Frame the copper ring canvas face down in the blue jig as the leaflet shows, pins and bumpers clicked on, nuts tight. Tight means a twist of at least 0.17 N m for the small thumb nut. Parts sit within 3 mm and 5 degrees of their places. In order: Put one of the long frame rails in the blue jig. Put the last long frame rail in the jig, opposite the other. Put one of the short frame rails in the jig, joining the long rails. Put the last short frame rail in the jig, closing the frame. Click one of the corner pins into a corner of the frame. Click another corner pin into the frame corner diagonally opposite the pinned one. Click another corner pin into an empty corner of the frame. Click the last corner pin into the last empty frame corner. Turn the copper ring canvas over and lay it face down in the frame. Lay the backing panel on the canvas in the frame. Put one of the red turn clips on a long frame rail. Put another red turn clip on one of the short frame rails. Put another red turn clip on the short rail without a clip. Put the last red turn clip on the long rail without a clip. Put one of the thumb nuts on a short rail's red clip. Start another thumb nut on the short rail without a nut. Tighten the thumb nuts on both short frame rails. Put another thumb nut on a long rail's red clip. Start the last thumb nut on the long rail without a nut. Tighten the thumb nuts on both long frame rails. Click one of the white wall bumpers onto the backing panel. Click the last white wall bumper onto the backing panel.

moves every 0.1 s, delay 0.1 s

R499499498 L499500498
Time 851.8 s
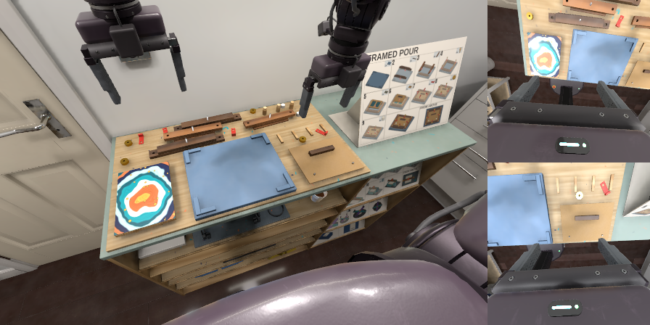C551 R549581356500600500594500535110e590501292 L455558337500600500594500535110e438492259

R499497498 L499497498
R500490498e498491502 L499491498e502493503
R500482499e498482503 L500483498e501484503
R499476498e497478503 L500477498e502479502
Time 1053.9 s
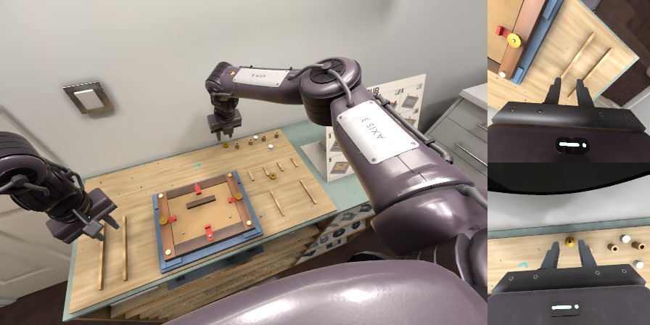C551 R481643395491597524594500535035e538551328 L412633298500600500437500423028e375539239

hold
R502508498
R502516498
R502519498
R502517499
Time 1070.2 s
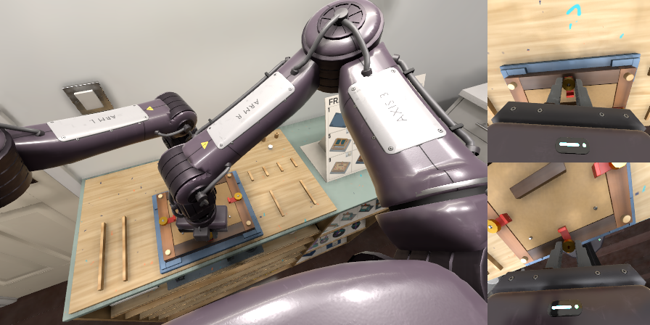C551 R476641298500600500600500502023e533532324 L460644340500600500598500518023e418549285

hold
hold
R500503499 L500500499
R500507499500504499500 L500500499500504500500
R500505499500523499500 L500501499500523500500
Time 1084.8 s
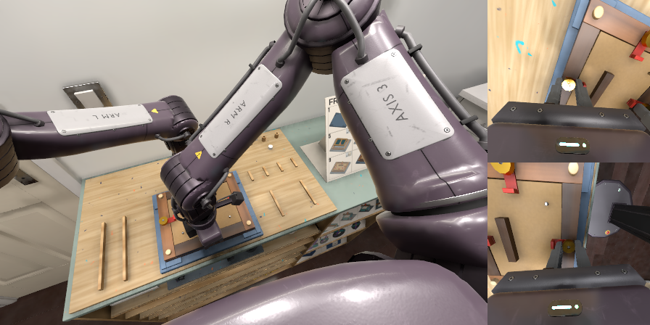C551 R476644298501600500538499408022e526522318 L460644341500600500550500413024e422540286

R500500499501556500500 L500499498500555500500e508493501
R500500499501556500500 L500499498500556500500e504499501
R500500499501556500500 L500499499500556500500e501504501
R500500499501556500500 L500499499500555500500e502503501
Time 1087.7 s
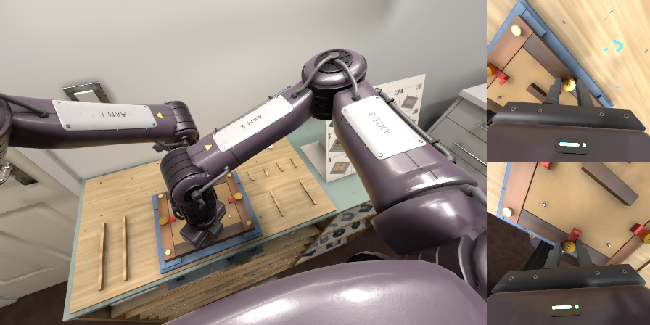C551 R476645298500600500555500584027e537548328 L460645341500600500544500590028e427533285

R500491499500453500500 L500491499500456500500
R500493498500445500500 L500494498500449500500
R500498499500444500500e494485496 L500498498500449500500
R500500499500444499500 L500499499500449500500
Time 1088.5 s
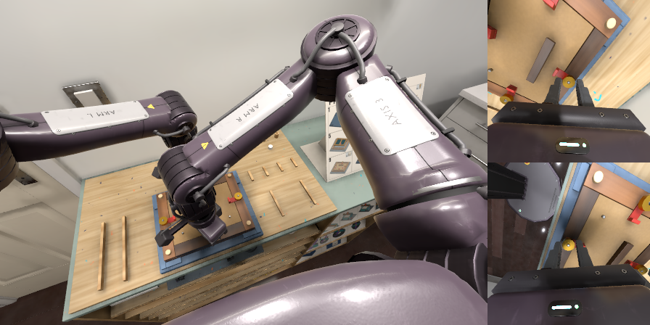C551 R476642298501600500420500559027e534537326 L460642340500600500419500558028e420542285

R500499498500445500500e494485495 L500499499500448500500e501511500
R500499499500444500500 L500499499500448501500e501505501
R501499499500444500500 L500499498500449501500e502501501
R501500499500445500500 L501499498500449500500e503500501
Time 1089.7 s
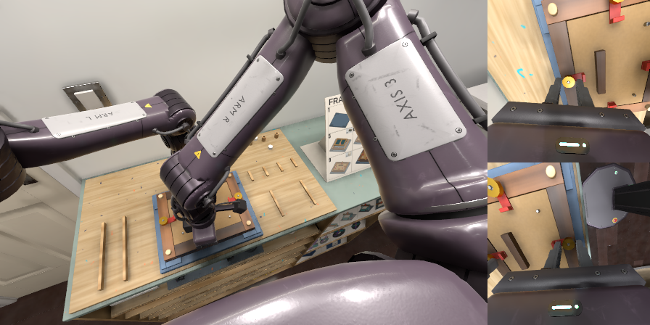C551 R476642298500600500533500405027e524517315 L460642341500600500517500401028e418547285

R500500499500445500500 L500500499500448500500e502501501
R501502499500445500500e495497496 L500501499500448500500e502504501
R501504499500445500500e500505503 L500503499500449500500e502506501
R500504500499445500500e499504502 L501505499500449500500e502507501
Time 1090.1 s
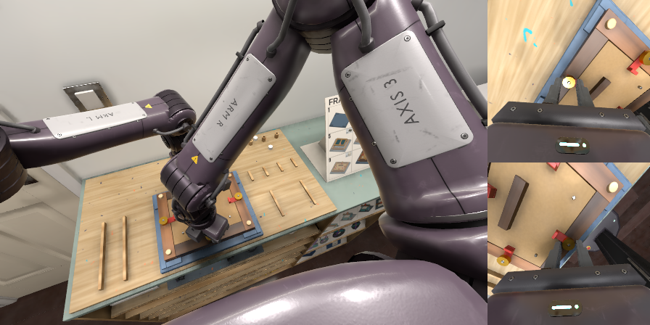C551 R476643298501600501588500452027e520513310 L460642341500600500576500435028e419547285

R500504500499448500473 L501504499500452500472e503502501
R501502499500468500500 L500502498500470500500e503498501
R501500498501489500500
hold
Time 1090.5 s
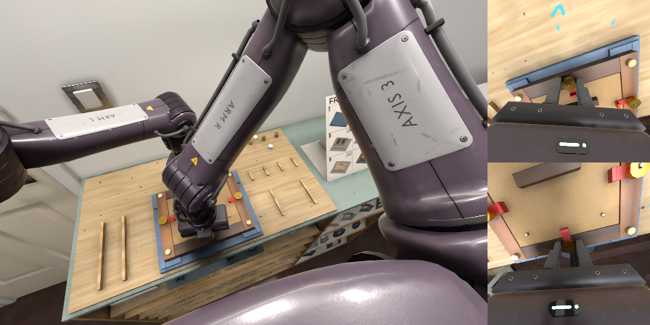C551 R476644298500600500598500520027e519512308 L460644340500600500600500494028e419547285

L501500499500500500500
hold
hold
hold
R500500499500524500500 L500500499500522500500
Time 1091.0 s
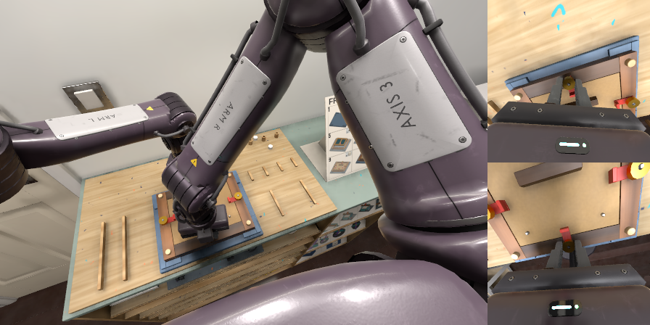C551 R476644299500600500598500521022e518512309 L460644341500600500600500494022e419547285

R500500499500547500500 L500500499500544500500
R500500499500555500500 L501500499500551500500
R500500499500556500500 L501500499500551500500e510487502
R500500499500555500500 L501500499500551500500
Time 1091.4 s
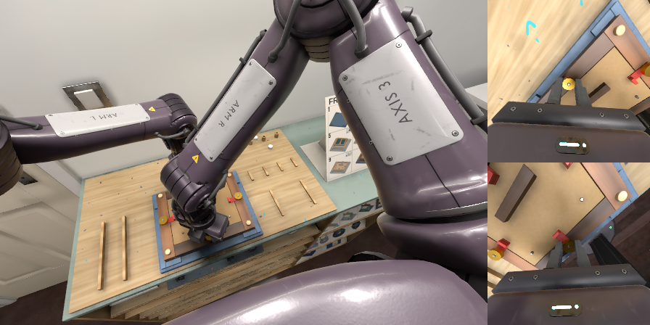C551 R476644298501600500590499456022e521516313 L460644341500600500578500437022e420544286

R500500499500555501500 L501500499500551500500
R500500499500555501500 L501500499500552500500e512486501
R500500499500555500500e508514510 L501500499500552500500e509490500
R500500499500556500500 L501500499501551500500e505497501
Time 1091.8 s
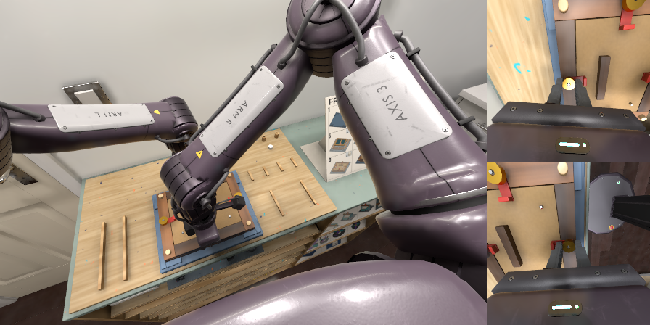C551 R476644298501600500527500404022e526523319 L460644341500600500510500401022e424537286

R500500499501556500500 L501500499500551500500e503501501
R500500499501555500500 L501500499500551500500e502502501
R500500499500555500500 L501500498501551500500e500504501
R500500499500556500500 L501500498500552500500e502502501
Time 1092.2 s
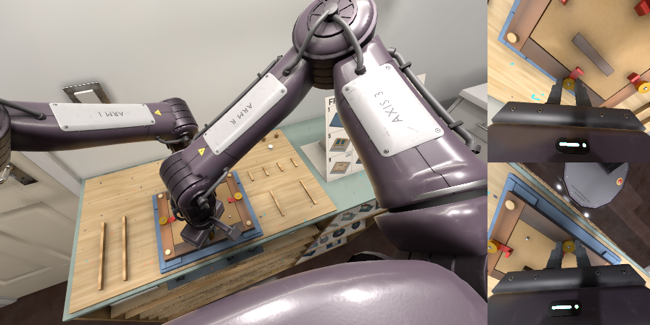C551 R476644298501600500446500416022e530530323 L460644341500600500438500422022e425536286

R500500499501556500500 L501500498500552500500e502501501
R500500499501555500500 L501500498500551500500e501503501
R500500499500555500500 L500500498500551500500e501504501
R500500499500555500500 L500500498500551500500e502502501
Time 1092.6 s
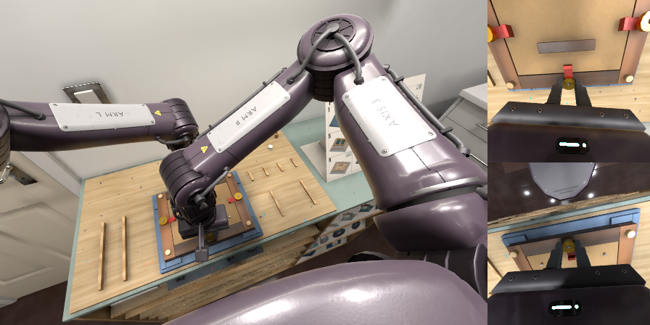C551 R476644298500600500401500485022e533536325 L460644341500600500401500489022e425536285

R500500499500556500500 L500500498500552500500e501502501
R500500499500556500500 L500500498500552500500e503503502
R500500499500555500500 L500500498499551500500e502503501
R500500499500555500500 L500500498500551500500e501503501
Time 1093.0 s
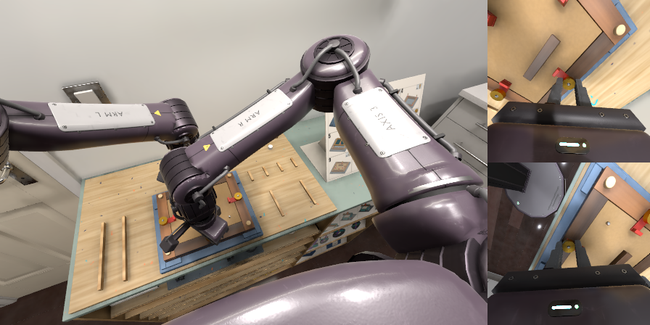C551 R476644298500600500424500565022e535543327 L460644341500600500422500563022e425535285

R500500499500555500500e502509501 L500500498500551500500e502502501
R500500499500556500500e499500500 L500500498499551500500e502503501
R500500499500556500500 L500500499500551500500e501503501
R500500499500555500500e500500500 L500500499500552500500
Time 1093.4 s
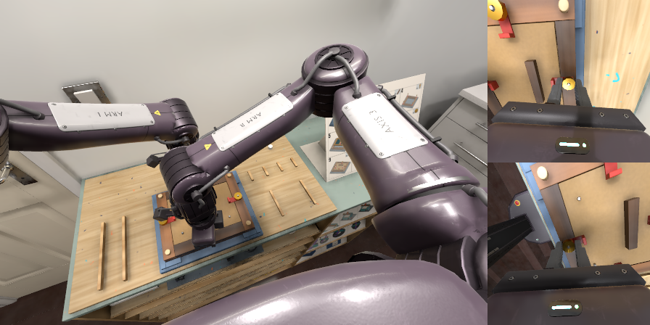C551 R476644298500600500498500600022e536546328 L460644341500600500489500599022e425535285

R500500499500551500510e498498499 L500500499500548500510e508495501
R500500499500532500505 L500500499500530500505
R500500499500511500500
hold
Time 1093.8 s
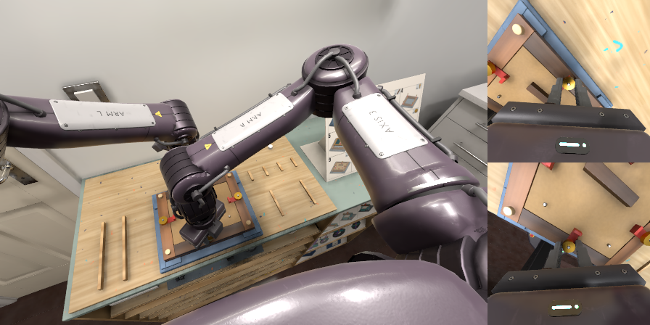C551 R476644299500600500554500584032e536546328 L460644341500600500544500590022e426533286

hold
hold
hold
hold
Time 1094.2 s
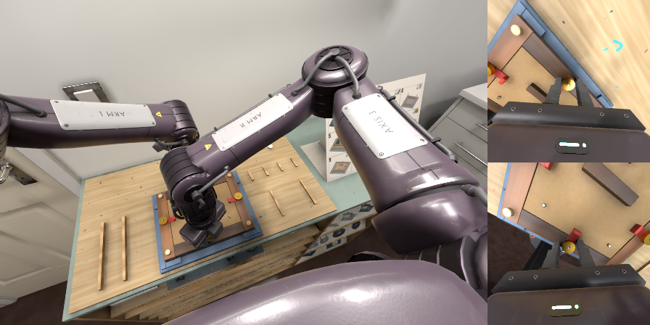C551 R476644298500600500555500584032e537546328 L460644341500600500544500590027e426533285

hold
hold
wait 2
R500495499500477500500 L499495499500477500500
R500491499500453500500e498485498 L499491499500453500500
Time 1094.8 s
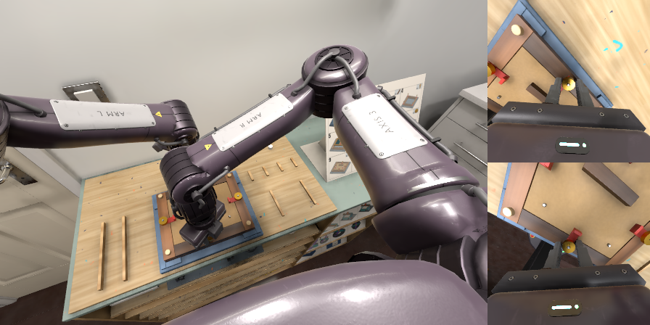C551 R476644298500600500551500586027e536546328 L460644341500600500539500592027e426533285

R500493499500445500500e495480496 L500494498500445500500
R500498499500445500500 L500498498500445500500
R500499499500445500500 L500499499500445500500
R500499499500445500500 L500499499500445500500
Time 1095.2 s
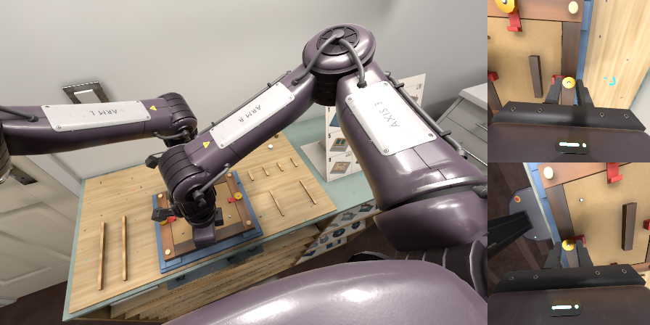C551 R476642298500600500470500596027e535539327 L460642341500600500458500591027e422538285

R500499499501445500500e493485495 L500500499500445500500
R500499498500445500500 L500500499500445500500
R500499499500445500500 L500499498500445500500
R500500499500444500500e494485494 L500499498500445501500e501505501
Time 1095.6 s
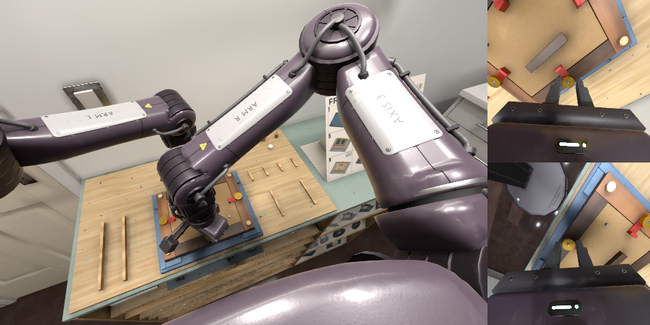C551 R476642298501600500409501542027e533533325 L460642341500600500404500529027e419545285

R501500499500444500500 L500499499500445501500e503498501
R501499499500445500500 L501499499500445500500e502501501
R501499499500445500500 L500500498500444500500e502502501
R500499499500445500500 L500499499500444500500e502501501
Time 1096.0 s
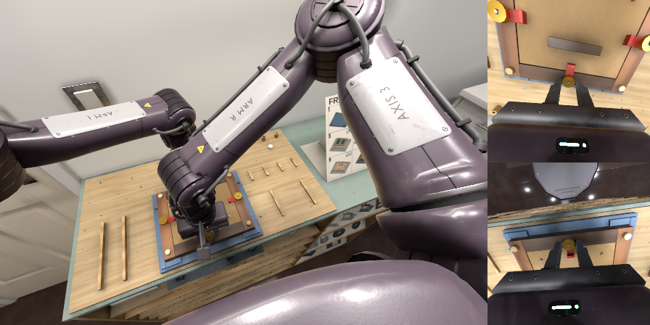C551 R476642298501600500409501459027e529527321 L460642341500600500415500448027e418547285

R500499499500445500500 L501499499500445500500e502501501
R500499499500445500500 L500499499500445500500e503499501
R500500499499445500500 L500499498500445500500e503499501
R500499499499445500500 L500499498500445500500e503501501
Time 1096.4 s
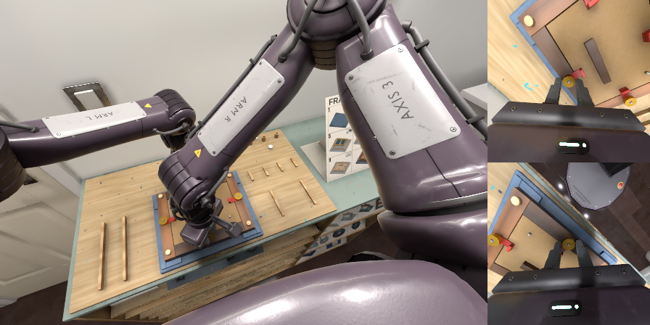C551 R476642298501600500470500405027e526520317 L460642341500600500482500402027e418547285

R501499499500444500500 L500500499500444500500e502503501
R501499499500445500500 L500499499500445500500e502503501
R500499499500445500500 L500499498500445500500e503500501
R500500499499444500500e497497496 L501500498500444500500e503501501
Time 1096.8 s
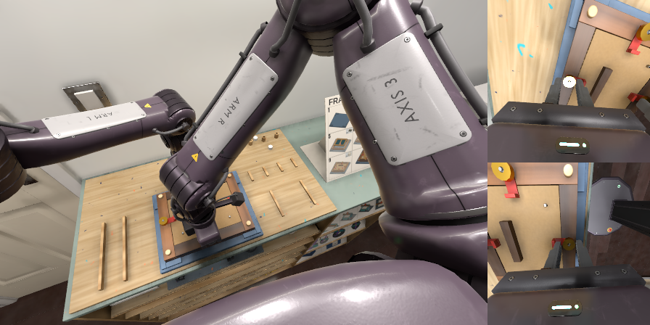C551 R476642298501600500551500414027e521514312 L460642341500600500562500421027e418547285

R501501499499445500500e502505505 L501501499500445500500e502505501
R500503500500445501500e499504503 L501503500500445500500e503504501
R500505499500445500500e498505502 L501505499500445500500
R501504498500448500473e496503499 L500504498500448500473e500512501
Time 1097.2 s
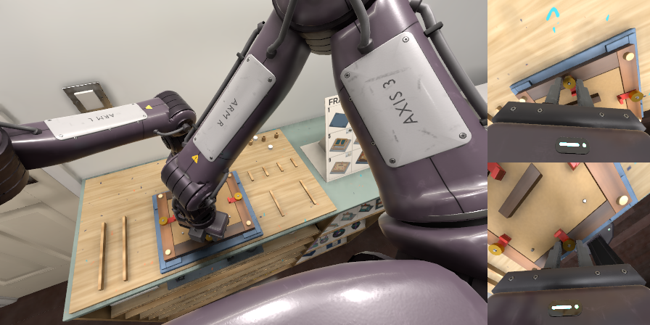C551 R476643299500600500598500482027e520513311 L460643341500600500600500494027e418548285

R500502498500468500500 L500502498500468500500
R500500499500489500500 L500499499500489500500
L500499499
hold
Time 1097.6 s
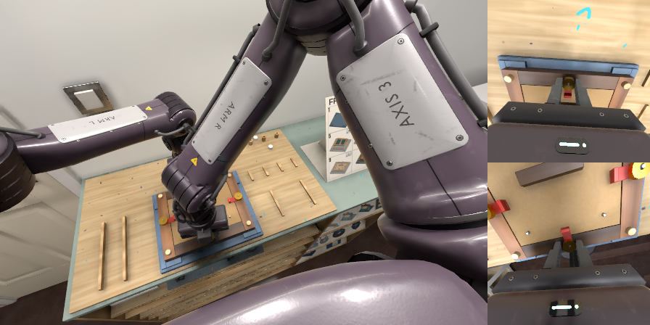C551 R476644298501600500598500521024e519513310 L460644341500600500594500533022e418551285

hold
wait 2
R500500499500522500500 L500499499500523500500
R500500499500543500500 L500499499500547500500
R500500499500550500500 L500499499500554500500e505485501
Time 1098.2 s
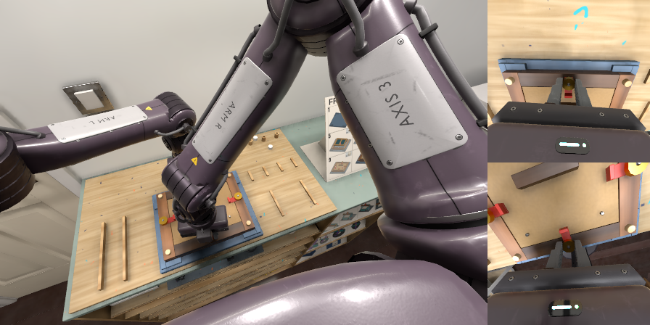C551 R476644299501600500600499507022e520514311 L460644341500600500598500519022e418550285

R500500499501551500500 L500499499500554500500
R500500499501552500500 L500499499500555500500
R500500499500551500500 L500499499500555500500e509485501
R500500499500551500500e508513510 L500499499500555500500
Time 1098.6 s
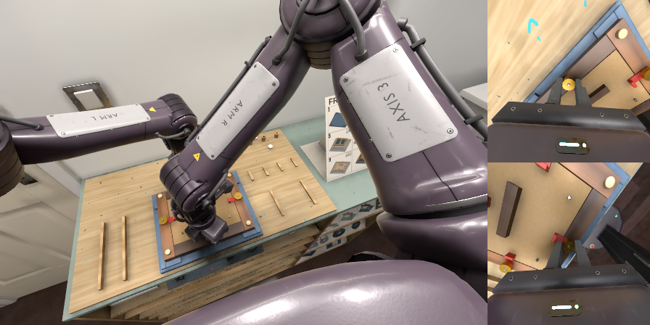C551 R476644298501600500576500436022e524520317 L460644341500600500580500440022e420544286

R500500499500551500500 L500499499500555500500
R500500499500551500500 L500499499500555500500
R500500499501551500500 L500499499500555500500e507491500
R500500499501551500500 L500499499500555500500e504499501
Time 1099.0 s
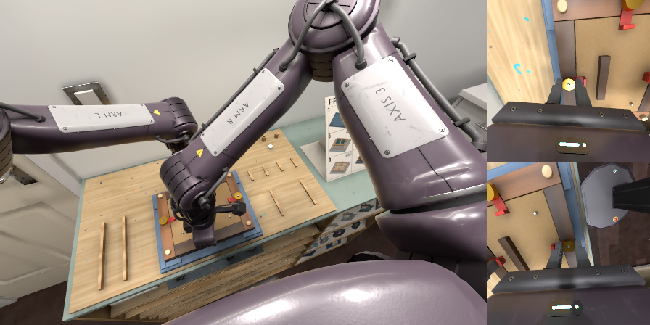C551 R476644299501600500509500400022e528527321 L460644341500600500509500400022e424537286

R500500499501551500500 L500499499500555500500e501503501
R500500499501551500500 L500499499501555500500e502501501
R500500499500551500500 L500499499500554500500e503501501
R500500499500551500500 L500499499500555500500e501503501
